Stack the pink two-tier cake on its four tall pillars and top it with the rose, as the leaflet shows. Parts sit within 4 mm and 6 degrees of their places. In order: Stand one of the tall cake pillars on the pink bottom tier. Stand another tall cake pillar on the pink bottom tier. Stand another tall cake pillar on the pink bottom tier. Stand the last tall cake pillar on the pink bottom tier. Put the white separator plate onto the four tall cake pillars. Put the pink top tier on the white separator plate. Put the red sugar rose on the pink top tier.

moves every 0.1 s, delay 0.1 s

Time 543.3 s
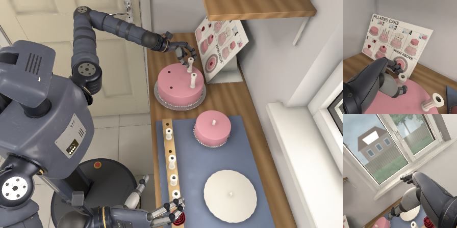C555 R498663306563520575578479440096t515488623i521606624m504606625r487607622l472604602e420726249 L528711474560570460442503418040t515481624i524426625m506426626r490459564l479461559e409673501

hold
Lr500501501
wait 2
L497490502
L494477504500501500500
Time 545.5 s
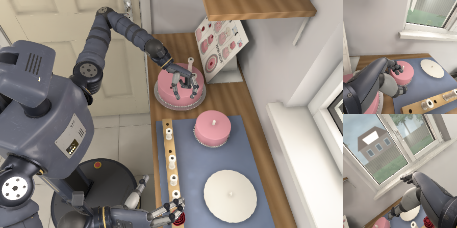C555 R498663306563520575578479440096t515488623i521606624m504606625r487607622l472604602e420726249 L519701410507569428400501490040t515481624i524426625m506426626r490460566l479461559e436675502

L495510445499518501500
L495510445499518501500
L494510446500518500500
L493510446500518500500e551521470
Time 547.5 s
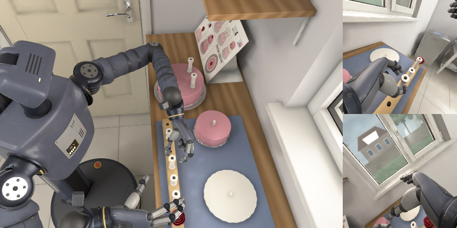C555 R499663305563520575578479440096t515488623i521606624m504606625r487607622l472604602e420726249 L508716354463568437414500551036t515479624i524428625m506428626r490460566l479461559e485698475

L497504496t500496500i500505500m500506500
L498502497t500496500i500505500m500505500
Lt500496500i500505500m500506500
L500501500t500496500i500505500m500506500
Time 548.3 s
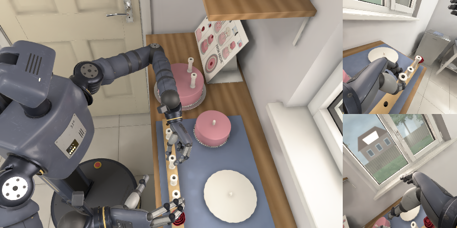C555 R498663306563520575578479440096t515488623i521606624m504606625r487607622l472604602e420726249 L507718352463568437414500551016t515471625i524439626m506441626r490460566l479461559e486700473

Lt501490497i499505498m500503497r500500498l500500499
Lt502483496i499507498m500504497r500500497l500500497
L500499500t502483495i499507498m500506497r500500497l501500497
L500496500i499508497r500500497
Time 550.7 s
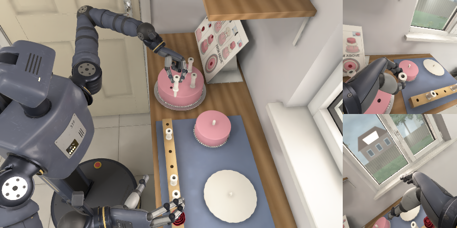C555 R498663306563520575578479440096t515488623i521606624m504606625r487607622l472604602e420726249 L510693431512569429401500484013t515469624i524439626m506442625r490457555l478458550e413672501

L489503536500487500500
L491506526501488501500
L493508517501491501500
L496506509
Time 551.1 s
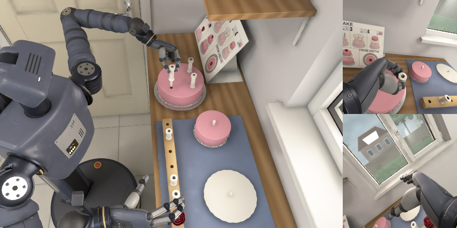C555 R498663306563520575578479440096t515488623i521606624m504606625r487607622l472604602e420726249 L506695445524570432406500467013t515469624i524439626m506442625r490457555l478458550e397672497

L499502503500499500500
hold
hold
L501505500500500498500
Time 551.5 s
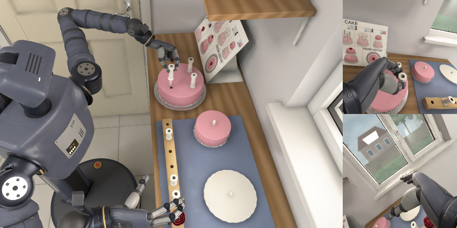C555 R499663306563520575578479440096t515488623i521606624m504606625r487607622l472604602e420726249 L505696447525570433407500465013t515469624i524439626m506442625r490457555l478458550e394672496

L501510500500500497500
L501514499
L500516500500500499500
L500519500
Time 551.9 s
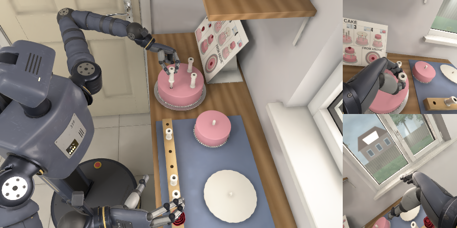C555 R498663306563520575578479440096t515488623i521606624m504606625r487607622l472604602e420726249 L506700447527569433407502465013t515469624i524439626m506442625r490457555l478458550e393672496

L500520500
L500519500
L500516500
L500511500
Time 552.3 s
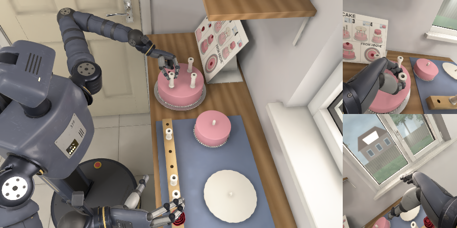C555 R498663306563520575578479440096t515488623i521606624m504606625r487607622l472604602e420726249 L506708447527569433407503465013t515469624i524439626m506442625r490457555l478458550e393672496

L500507500
hold
hold
L500501500
hold
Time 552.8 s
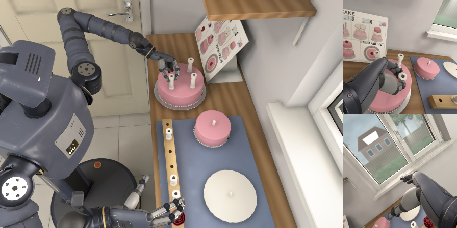C555 R498663306563520575578479440096t515488623i521606624m504606625r487607622l472604602e420726249 L506711447528569433407503465013t515469624i524439626m506442625r490457555l478458550e394672496

Lt500490497i499507498m500504498
Lt500496499i500502499m500502499
L500500500t500501500i500499500m500499500
Lt500502500i500498500m500498500
Lt500503500i500497500m500497500
Lt500504500i500496500m500496500
Lt500511500i500488500m500487500r500502504l500502504
Lt500508500m500488500l500501503
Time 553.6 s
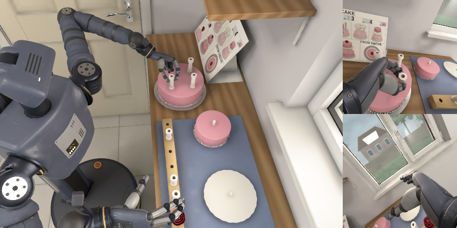C555 R498663306563520575578479440096t515488623i521606624m504606625r487607622l472604602e420726249 L506711447527569433407503465021t515473624i524436626m506438625r490457555l478458550e394671496

Li500493500r500502507l501502505
Lr500500504l501501502
Lr500500502l500500502
Lr500500502l500500502
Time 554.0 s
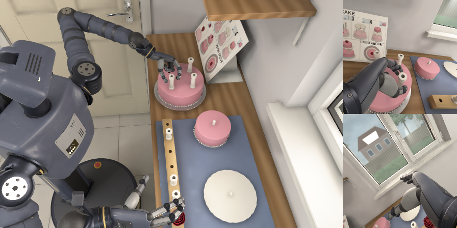C555 R498663306563520575578479440096t515488623i521606624m504606625r487607622l472604602e420726249 L506711447527569433407503465040t515480624i524426626m506426625r490459562l478460555e394671496

hold
Lr500500502
Lr500500502l501500502
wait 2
L499489503r500501501l500501501
L499477504
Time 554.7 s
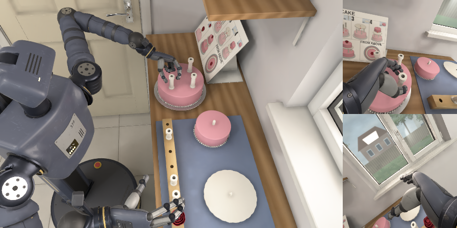C555 R498663306563520575578479440096t515488623i521606624m504606625r487607622l472604602e420726249 L506711447527569433407503465040t515481624i524426626m506426625r490459566l479460559e394671496

L506469495500503500500e509504504
L515468481500507500500e529504511
L523476466500512500500
L526485455500514501500
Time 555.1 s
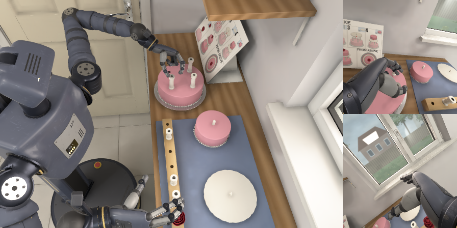C555 R498663306563520575578479440096t515488623i521606624m504606625r487607622l472604602e420726249 L509698442523569431404503471040t515481624i524426626m506426625r490460566l478461560e398673498

L525492449500515501500
L522496447499515500500
L519499446499515500500
L517501446499515500500
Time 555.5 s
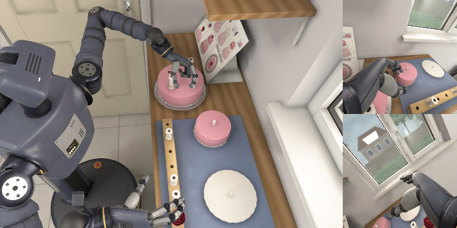C555 R498663306563520575578479440096t515488623i521606624m504606625r487607622l472604602e420726249 L519695420506569428400502493040t515481624i524426626m506426625r490460566l478461560e425674502

L514503445500515500500
L512504444500515500500
L509505443499515500500
L507506443499515500500
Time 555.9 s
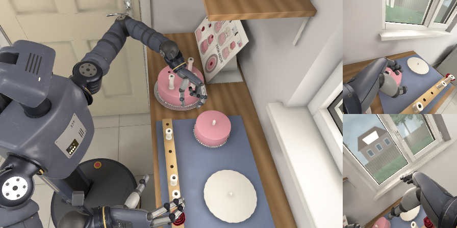C555 R499663306563521575578479440096t515488623i521606624m504606625r487607622l472604602e420726249 L524696397489569428401501516040t515481624i524426626m506426625r490460566l478461560e452681498

L505507444500515500500
L503508444500515500500e549515466
L501509443500515500500
L499509443499515500500
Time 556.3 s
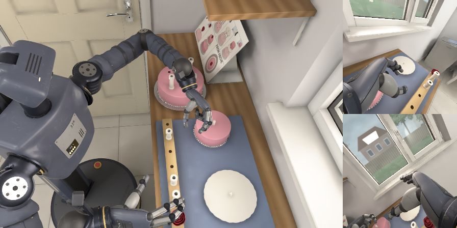C555 R499663306563521575578479440096t515488623i521606624m504606625r487607622l472604602e420726249 L526700373472568432408500538040t515481624i524426626m506426625r490460566l478461560e476689485

L497510444499515500500
L495511444500515500500
L493512444500515500500e530509452
L491512446499515500500
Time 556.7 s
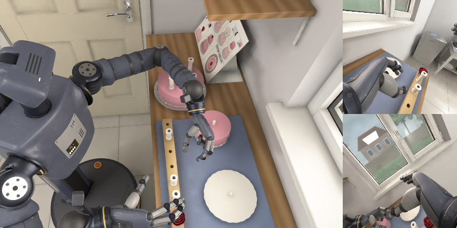C555 R499663306563521575578479440096t515488623i521606624m504606625r487607622l472604602e420726249 L524704349457568441419500559040t515481624i524426626m506426625r490460566l478461560e493695466

L490512451499515500500
L489513457500514501500
R508504499 L505506509501497502500
R515507494 L513508510
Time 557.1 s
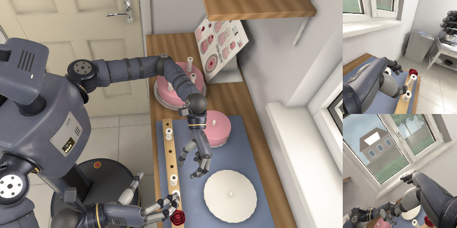C555 R495662307563520575578478441096t515488623i521606624m504606625r487607622l472604602e420726250 L520703337452569446428503569040t515481624i524426626m506426625r490460566l478461560e500697451

hold
L500506506501496503500
R505503498
L507501495500502499500 B500500501
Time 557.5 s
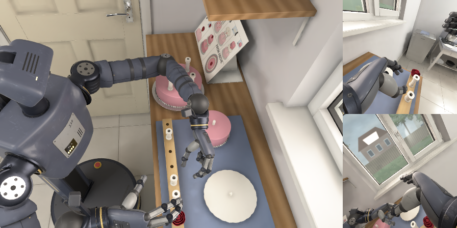C555 R497663305563520575577479440096t515488623i521606624m504606625r487607622l472604602e419726249 L522705338452568445426501567040t515481624i524426626m506426625r490460566l478461560e500697452

R502499504 L504498492e505493491
L502501497e502491499
L507501503500498500500e498503503 B500500500
hold
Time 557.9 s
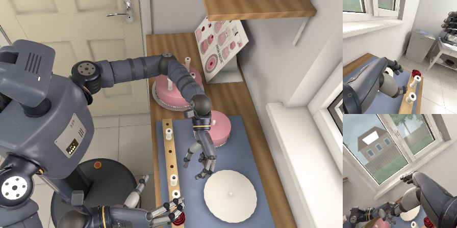C555 R499664305563521575577479440096t515488623i521606624m504606625r487607622l472604602e420726249 L524705337451569446427503569040t515481624i524426626m506426625r490460566l478461560e500694451

R497497501 L498498502
R499499501 L500499502 B500500500
R502501500
hold
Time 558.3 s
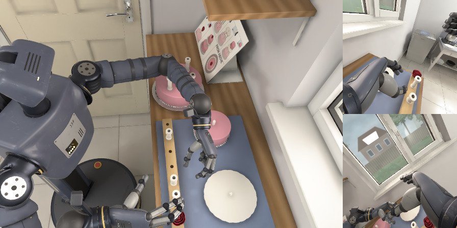C555 R498663305563520575577479440096t515488623i521606624m504606625r487607622l472604602e419726249 L524704337452569445427503568040t515481624i524426626m506426625r490460566l478461560e500696452

hold
L499499500
hold
Le500490504
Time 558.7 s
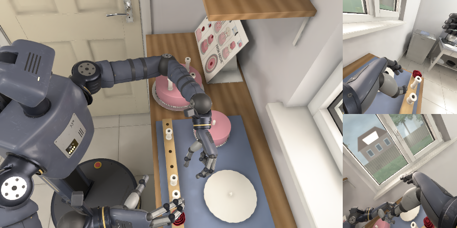C555 R498663305563520575577479440096t515488623i521606624m504606625r487607622l472604602e419726249 L524704337452569445427503568040t515481624i524426626m506426625r490460566l478461560e500696452

Le501481504
L500499500e500478506
Le500480504
hold
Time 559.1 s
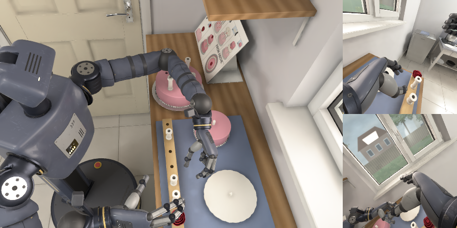C555 R498663305563520575577479440096t515488623i521606624m504606625r487607622l472604602e420726249 L524704337452569445427503568040t515481624i524426626m506426625r490460566l478461560e500689453

hold
hold
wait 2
R500498500 L500499500e500496500
R500494500 L500495500e500492500
